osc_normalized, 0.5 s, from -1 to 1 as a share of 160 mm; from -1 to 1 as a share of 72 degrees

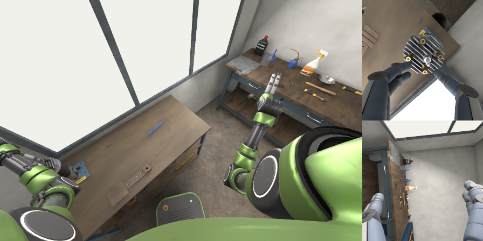R 548 -612 536, 77 -64 0, 0 0 100, 126, tips 0 -87 139, 12 86 140, -12 85 140. L 488 727 329, -3 -3 -100, 41 91 -4, 45, tips 0 32 145, 12 -31 147, -12 -30 146. Base. Camera 105 -14 1029, 56 -13 -82, -22 -98 0

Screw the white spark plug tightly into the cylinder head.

[-0.001, -0.003, -0.001, 0.000, 0.000, 0.000, -0.99, 0.000, 0.000, 0.000, 0.000, 0.000, 0.000, 0.000, 0.000, 0.000, -0.352, -0.433, 0.108, 0.000, 0.000, 0.000, 0.28, 0.000, 0.000, 0.000, 0.000, 0.000, 0.000, 0.000, 0.000, 0.000, 0.000, 0.000, 0.000]
